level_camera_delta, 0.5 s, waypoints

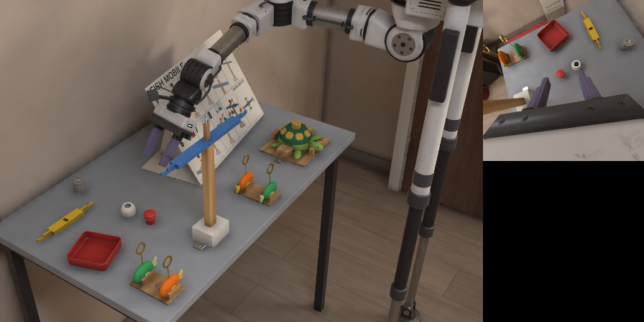R -213 878 1296, -45 76 -46, -70 2 72, 54. Base. Camera 1040, 0 57 82, 100 0 0

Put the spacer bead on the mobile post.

R434619491504507496500 B500500500
